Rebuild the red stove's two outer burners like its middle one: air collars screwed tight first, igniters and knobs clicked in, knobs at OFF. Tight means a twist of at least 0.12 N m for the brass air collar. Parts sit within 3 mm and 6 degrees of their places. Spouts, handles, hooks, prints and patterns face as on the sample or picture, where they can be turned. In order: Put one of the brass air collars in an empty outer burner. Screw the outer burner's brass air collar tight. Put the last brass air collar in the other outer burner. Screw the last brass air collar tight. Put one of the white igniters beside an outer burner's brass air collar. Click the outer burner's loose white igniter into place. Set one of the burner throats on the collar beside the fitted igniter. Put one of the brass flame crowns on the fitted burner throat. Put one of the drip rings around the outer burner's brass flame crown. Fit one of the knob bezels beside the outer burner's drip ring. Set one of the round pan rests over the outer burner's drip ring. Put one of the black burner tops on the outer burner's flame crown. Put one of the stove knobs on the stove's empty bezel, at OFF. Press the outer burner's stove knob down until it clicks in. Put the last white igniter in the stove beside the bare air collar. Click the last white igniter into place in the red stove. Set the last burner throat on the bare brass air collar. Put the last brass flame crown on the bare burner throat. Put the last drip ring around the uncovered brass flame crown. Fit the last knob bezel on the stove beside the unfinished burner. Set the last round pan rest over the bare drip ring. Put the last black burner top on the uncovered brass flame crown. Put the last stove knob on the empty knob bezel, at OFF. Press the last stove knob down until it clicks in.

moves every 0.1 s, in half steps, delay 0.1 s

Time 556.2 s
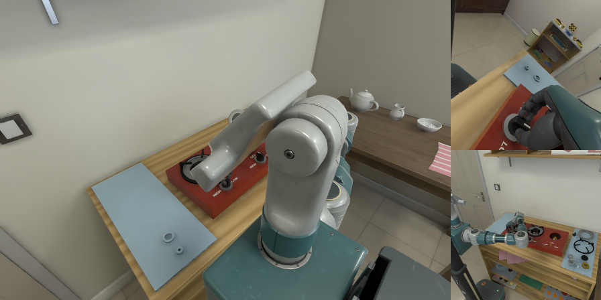C537 R492646404500600500436500423016t515531625i523562626m506563625r490540567l479539560e583597406

Rt500506500i500494500m500495500
Ri500494500m500495500
Rt500501500i500494500m500495500
Rt500506497i499497498m500497498
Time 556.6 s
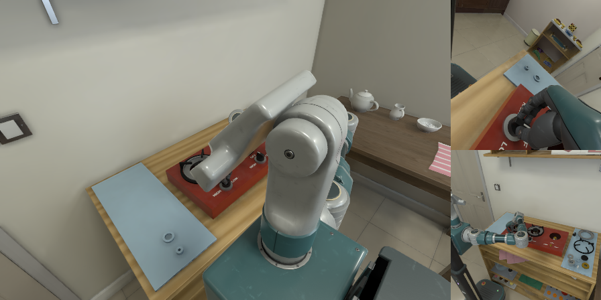C537 R492646404500600500436500423009t515534625i524558626m506558626r490540566l479539559e583597406

Rt501514495i499495497m499495497r500500497l500501498
Rt502520493i498493497m499493496l501500497
Rt502518494i499492497r500500497l501501497
Rr500500497l501501498
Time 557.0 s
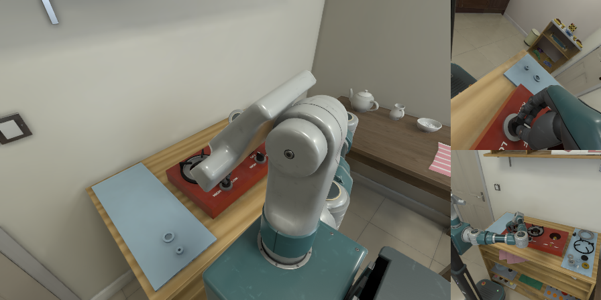C537 R492646404500600500436500423007t515536624i523558626m506558625r490540563l479539557e583597406

R500498497501504502500i498490496m500492496r500500497l501501498
R500498497501510502500i498491497r500500497l500500498
R500498497500512500500
R500500497500510500500r500501497l500500498
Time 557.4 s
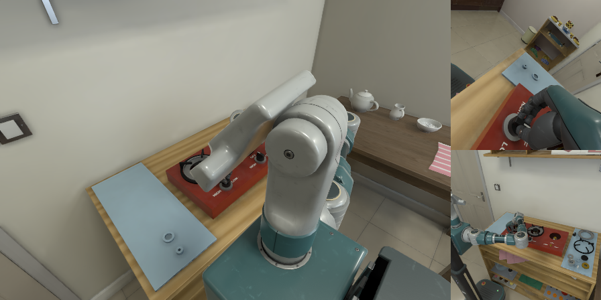C537 R492646404499600501432500426006t515536624i523558626m507558625r490540560l479540554e584597405

R500500497500506500500
hold
Rr500501498l500501498
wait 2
R500502497r499502499l500501499
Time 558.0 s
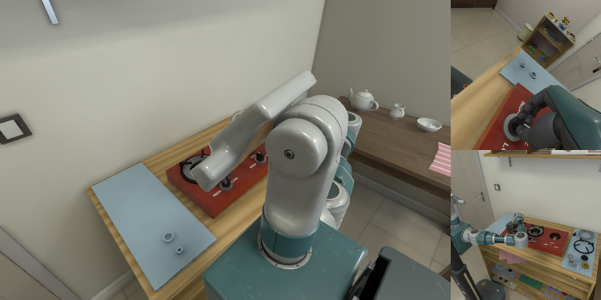C537 R492646404499600500430500429006t515536624i524558626m507558625r491541556l478541551e585597405

R500506497
R500510497502502499500
R500512497
R500512497500500500500
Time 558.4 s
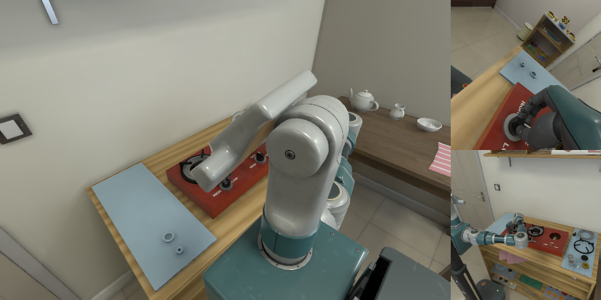C537 R492647404499600501429500429006t515536624i524557626m507557625r490543556l478542551e585597405

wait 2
R499508498
R499506498
R499502498
R500498497
R500498497
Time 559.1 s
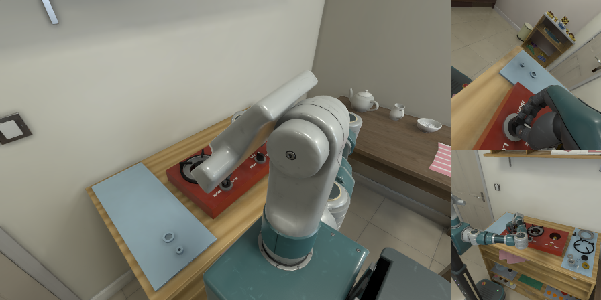C537 R492647404499600501429500429006t516536624i524557626m507557625r490543556l478542551e585597405

R500496497
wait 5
R498496497
hold
hold
R500494497
R500492497
hold
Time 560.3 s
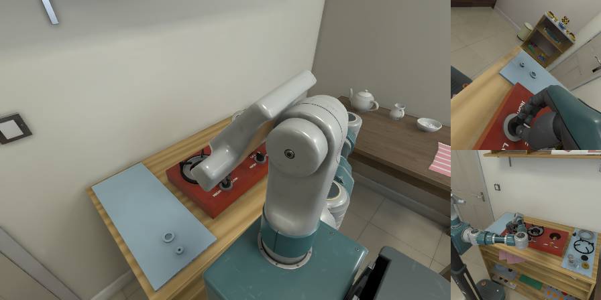C537 R492646404499600501429500429007t516536624i524558626m507558625r490543556l478542551e585597405

hold
R500498497
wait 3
Rt501510497i499494498m499495498
Rt500502500i500499500m500499500
Rt500499500i500501500m500501500
R500498497t500499500i500502500m500502500
Rt500498499i500502499m500502499
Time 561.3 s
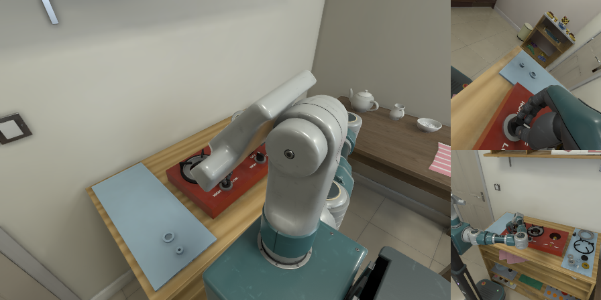C537 R492646404499600501429500429010t516534625i524559626m507559626r490543556l478542551e586597405

Rt500498500i500503500m500503500
Rt500497500i500504500m500503500
Rr500499504l500499503
hold
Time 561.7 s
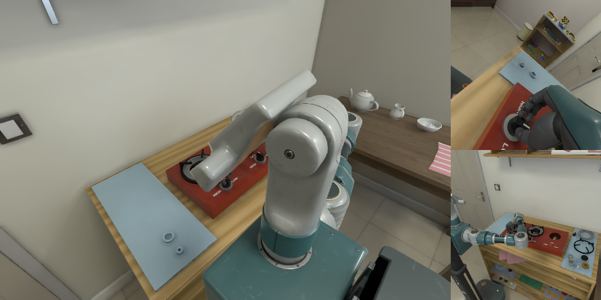C537 R492646404499600501429500429016t515532625i524563626m507562625r490543556l478542551e586597405

Rr500498507l501498506
R500496497l500499503
R499486496i500499500r500500504l500500503
R498474497r500500502l500500502
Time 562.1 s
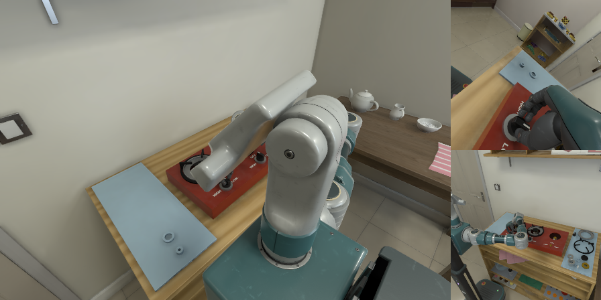C537 R492646404499600501429500429017t515531625i524564626m507563625r490541563l478540556e586597405

R498464497r500500502
R500460497
R500468497r500500502l501500501
R500480497
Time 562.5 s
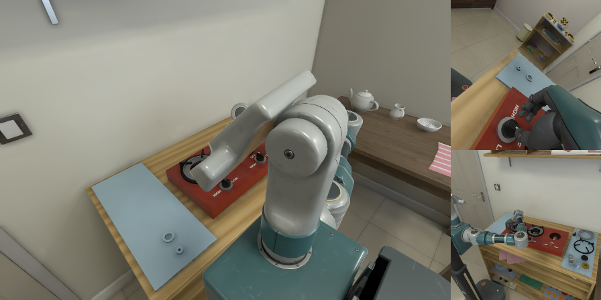C537 R492638403499600501429500429017t515531625i524563626m507563625r490541565l478540558e585596405

hold
Rl500499501
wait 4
R500500497
hold
R500500497
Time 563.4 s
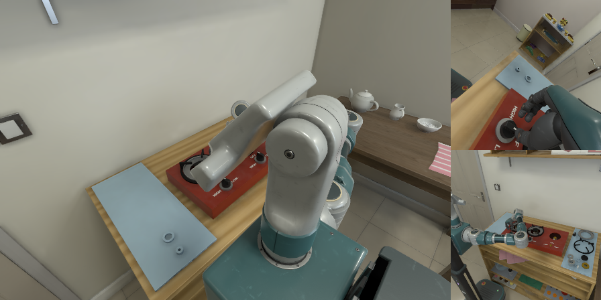C537 R492637403499600501429500429017t515531625i524563626m507563625r490541566l478539559e585596405

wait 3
B500497500
B500494500
B499490500
B499486500
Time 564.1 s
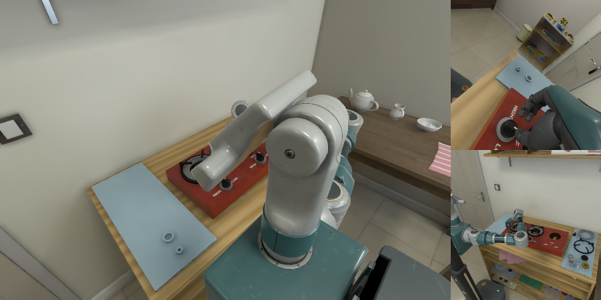C537 R493637404499600501429500429017t515531625i524563626m507563625r490541566l478539559e586596406

B499482500
B499479500
B499476500
B499473501
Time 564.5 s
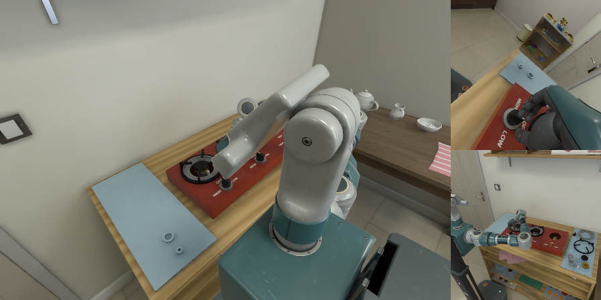C537 R499637409499600501429500429017t515531625i524563626m507563625r490541566l478539559e591596410

B499470501
B499467500
B498464500
B498462500
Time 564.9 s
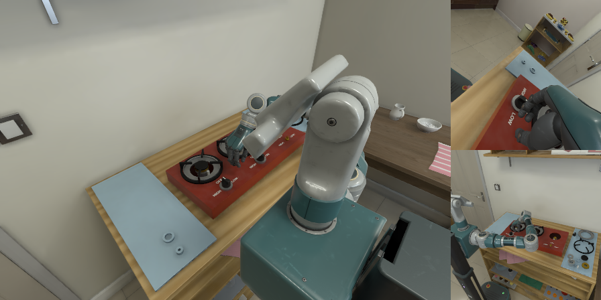C537 R508637418499600501430500429017t515531625i524563626m507563625r490541566l478539559e601596419

B498459501
B498457501
B498455501
B498453500
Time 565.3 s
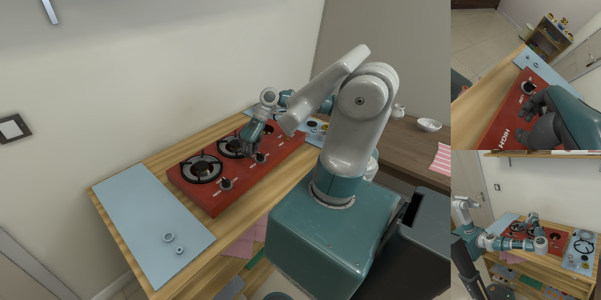C537 R521637430499600501430500429017t515531625i524563626m507563625r490541566l478539559e613596432

B498451500
B498450501
B497449501
B497448501
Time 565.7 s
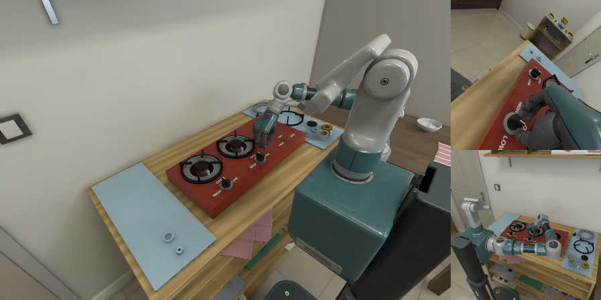C537 R536637445499600501430500429017t515531625i524563626m507563625r490541566l478539559e629596446

B497447500
B498447500
B498447501
B498447501
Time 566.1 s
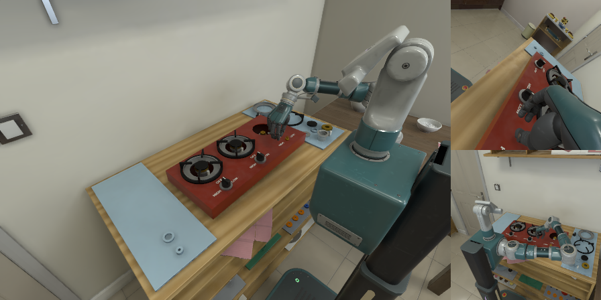C537 R553637460499600501430500429017t515531625i524563626m507563625r490541566l478539559e646596462

B498448501
B497448500
B497449500
B498450501
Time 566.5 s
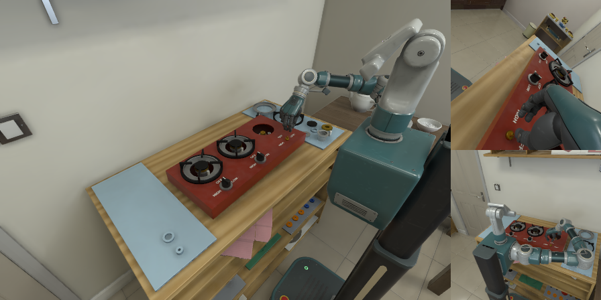C537 R569637476499600501430500429017t515531625i524563626m507563625r490541566l478539559e662596478

B498451501
R498500497 B498453501
B498455500
B498457500
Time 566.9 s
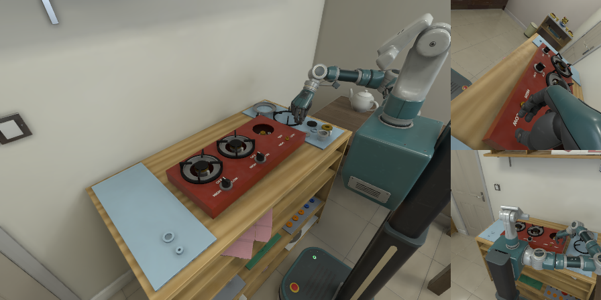C537 R585637491499600501430500428017t515531625i524563626m507563625r490541566l478539559e677596493

B498459500
B498461501
B498464501
B498467501
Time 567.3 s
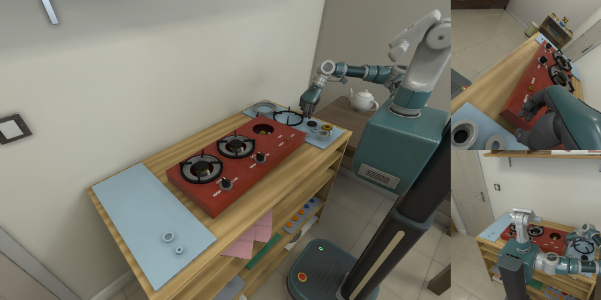C537 R598637503499600501430500428017t515531625i524563626m507563625r490541566l478539559e690596506

B499470500
B499473500
B499476500
B499479500
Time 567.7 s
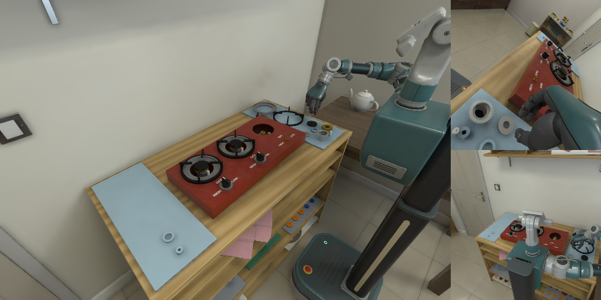C537 R607637513499600501430500428017t515531625i524563626m507563625r490541566l478539559e700596515

B499483500
B499486500
B500490501
B500494501
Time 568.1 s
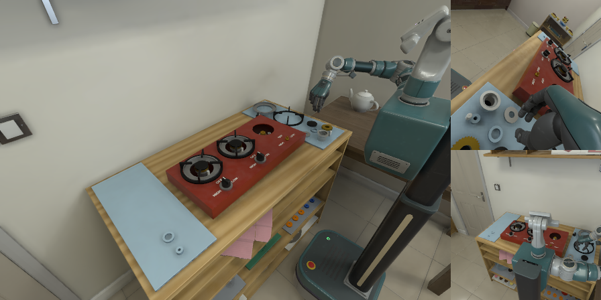C537 R613637518499600501430500428017t515531625i524563626m507563625r490541566l478539559e706596521

B500497500
hold
hold
hold
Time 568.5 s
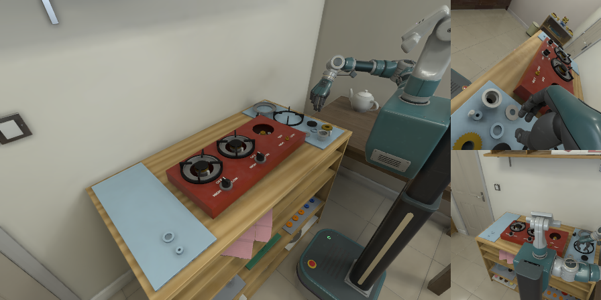C537 R614637519499600501430500428017t515531625i524563626m507563625r490541566l478539559e707596522

hold
Rt500497501i500505501m499498499
Rt499486502i498517502m499488489
Rt499471501i498532501m499479470
Rt500463498i495535498m500483457
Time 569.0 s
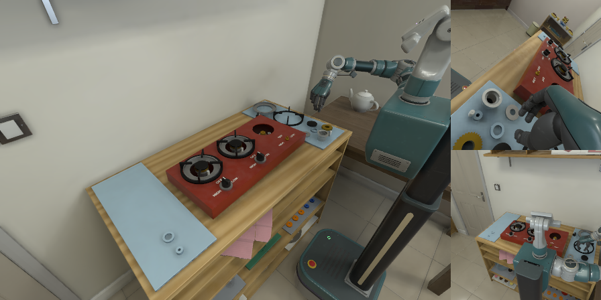C537 R614637519499600501430500428022t515527626i524569627m506559622r490541566l478539559e707596522

Rt501470497i495526496m501496464
Ri494512496m501501480
Rt500494498m500501493
Rm500499497
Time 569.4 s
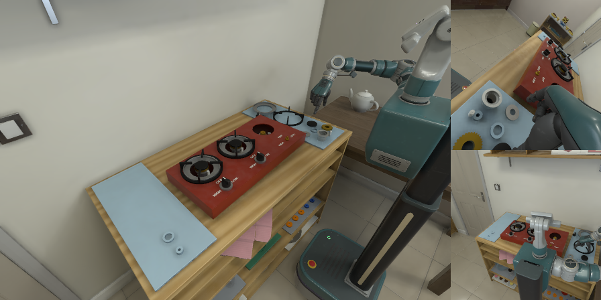C537 R614637519499600501430500428070t515489623i518604624m506544577r490541566l478539559e707596522

hold
hold
R505498491500498500500t500510502i499488502
R511500484500494500500t500516502i499482502
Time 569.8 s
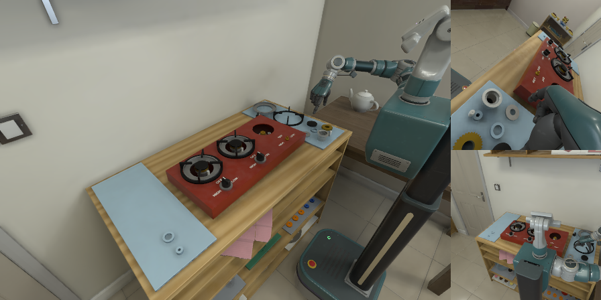C537 R614637519499600501430500428071t515488623i516605623m506543574r490541566l478539559e707596522

R514504479500486500500t500516501i500484501
R517512477500480500500t500511500i500488500
R522518473500474500500t500510500i500488500
R525522468500470500500t500512500i500488500
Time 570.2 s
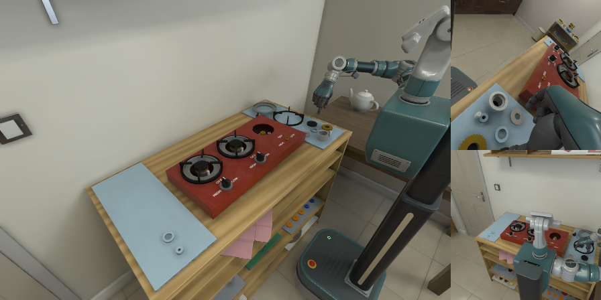C537 R617638516499600501438500422045t515505625i515586625m506543574r490541566l478539559e708596521

R524524466500468500500t500512500i500488500
R525526468500466500500t500510500i500488500
R524528469499466498500t500509500i500495500
R522526470499468498500t500509500i500495500
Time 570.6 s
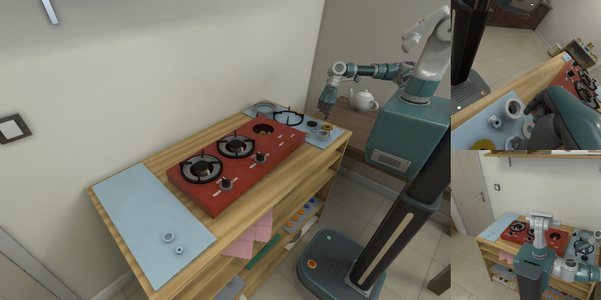C537 R623644509499600500458500409024t515518625i515572625m506543574r490541566l478539559e709598521

R520526474500472500500t501509498i502488497m500500499r500500499l501500499
R516524478500476500500t500501500i500498500m500501500r500499500l501500500
R512522483500484500500t500504499i500497499
R507518489500490500500t501516496i501487496m500500498r500500498l500500499
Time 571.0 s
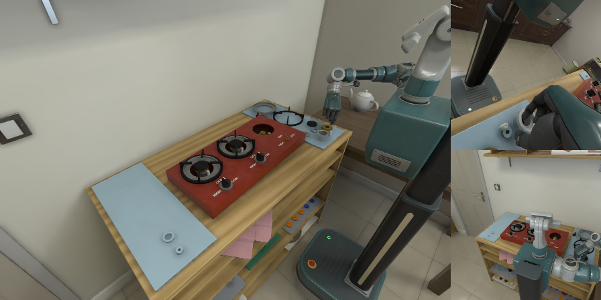C537 R627650504499600500479500402010t516528624i516562624m506543574r490541566l479539559e708599521

R505508494t499501500i499502500m500499500r500501500l500500501
R502502496t500505499i500497499m500500499r500500499l500500499
Rt499491502i498510503m500500502r500500501l500500501
Ri499506502m500500501
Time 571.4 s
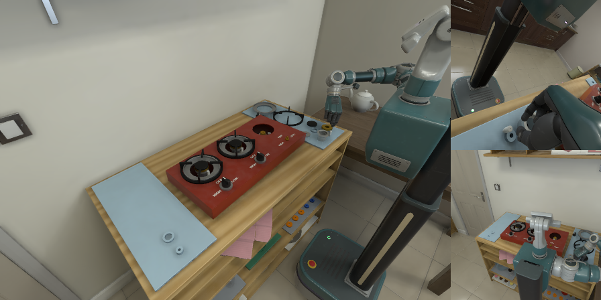C537 R628652503499600500483499401004t515533623i516560624m506543573r490541566l479539559e708599521

hold
R502502499
R503508500
R506518501
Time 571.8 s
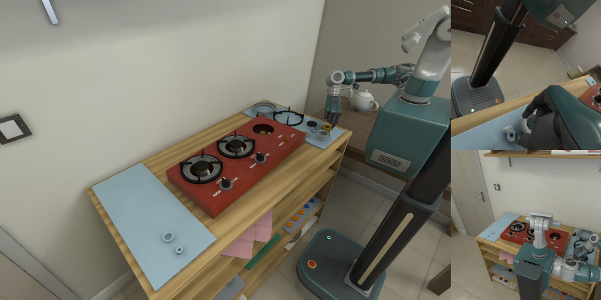C537 R628653503499600500483499401012t515528624i515566626m506543574r490540566l479539560e708599521

R506524501
R503520500
R500512497
R500506497
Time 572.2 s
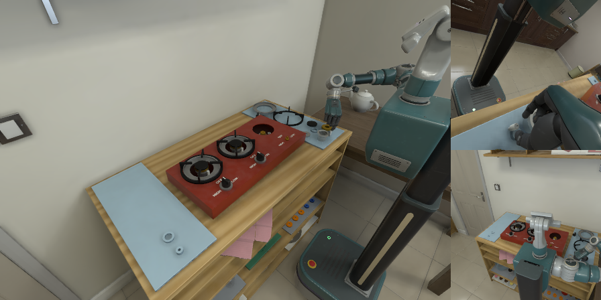C537 R629657504499600500483499401012t515527624i515566626m506543574r490540566l479539560e709600521

hold
hold
hold
R498500497499500498500
R498504497
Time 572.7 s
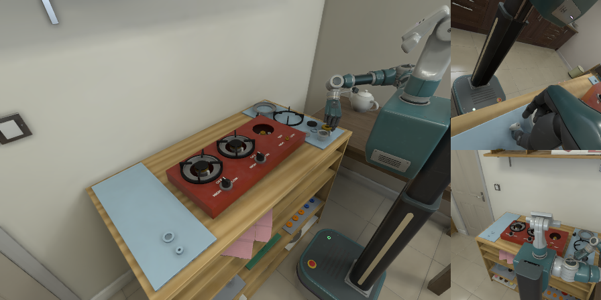C537 R629658504499600500483499401012t515527624i515566626m506543574r490540566l479539560e709600521

R499506498
R500508497
R500508497502500499500
R500508497
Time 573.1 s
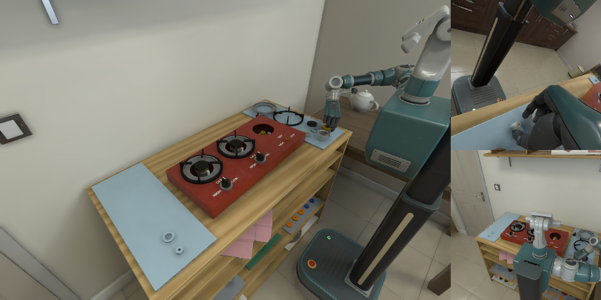C537 R629659504500600499483499401012t515527624i515566626m506543574r490540566l479539560e708601521

R500508497
R499510496
R499508496
R500508497
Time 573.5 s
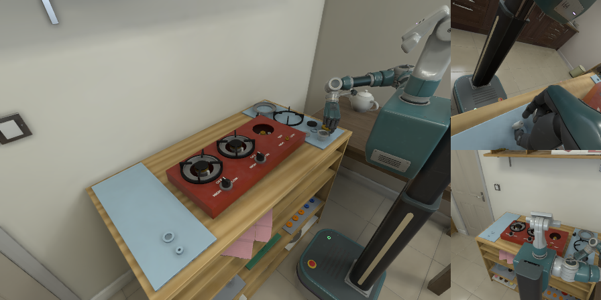C537 R629661504500600499483500401012t515527624i515566626m506543574r490540566l479539560e708601522

R500508497
R500508497
hold
hold
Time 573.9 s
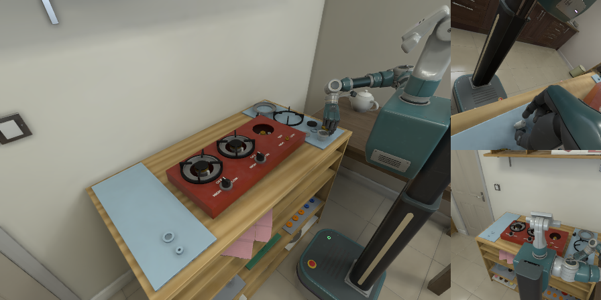C537 R629663504500600499483499401012t515527624i515566626m506543574r490540566l479539560e708602522

R500500497
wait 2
Rt500505500i500494500
hold
Ri501494500
Rt500504500i501493499
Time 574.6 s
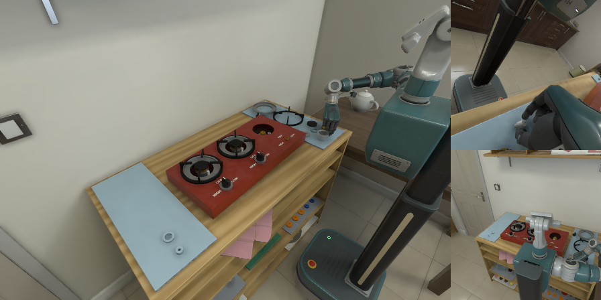C537 R629664504500600499483500401007t515531624i515562626m506543574r490540566l479539560e708602522

Ri501494500
Rt500503500i500495500
Rt500502499i500498499
Rt501506498i501494497m500500497r500500498l500500498
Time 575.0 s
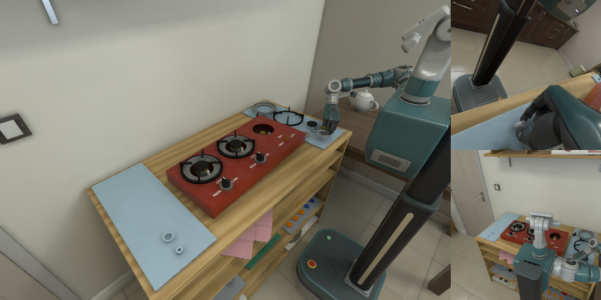C537 R629664504500600499483500401002t515533624i516557626m506543574r490540566l479539560e708602522

Rt501508497i501492496r500500497l501500497
Rt501509498m500500497
R500492497i501492498m500500497r500500497l501501497
R500478497m500500497r500500497
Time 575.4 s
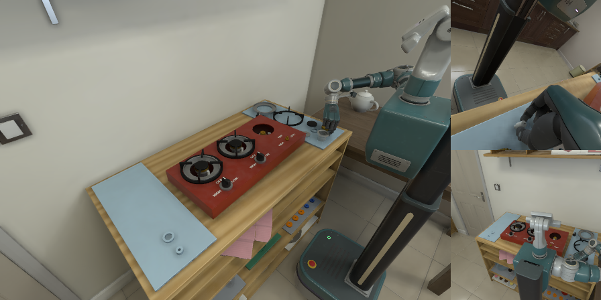C537 R629664504500600499483500401001t515534624i516556625m506544572r490540564l479539557e708602522

R498460497500502500500m500500497l501500498
R495442496500504500500m500500497r500500497l500500498
R478434494500510500500e492482506
R448440492500516500500m500500497r500501497l500500498
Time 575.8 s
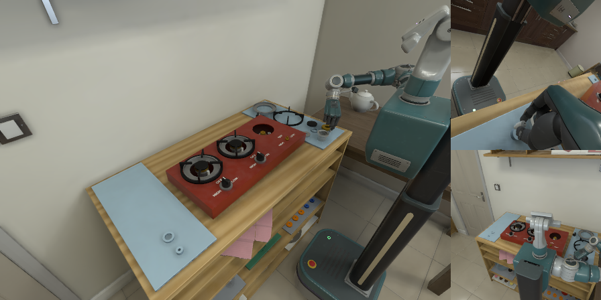C537 R629656504500600499482500402001t515534624i516556626m506544568r490540560l479540554e708600521

R421454490500522500500
R403468489500526500500m500500497r500501498l500501498
R395478485500526500500
R392484485500526500500
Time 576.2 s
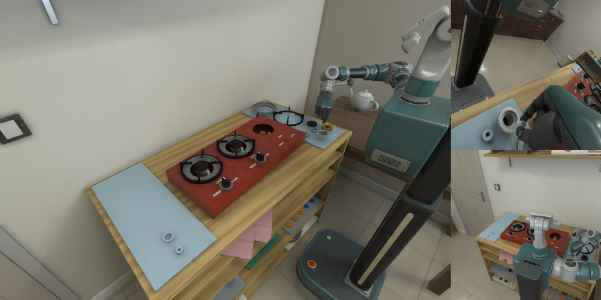C537 R613645502500600499466499406001t515534624i516556626m507544565r490541558l479540552e698598526

R392490485501526502500m500501498r499501499l500501499e416492522
R391494486501528502500e417490517
R391498486501528502500e413496512
R391502486501526502500e414498506
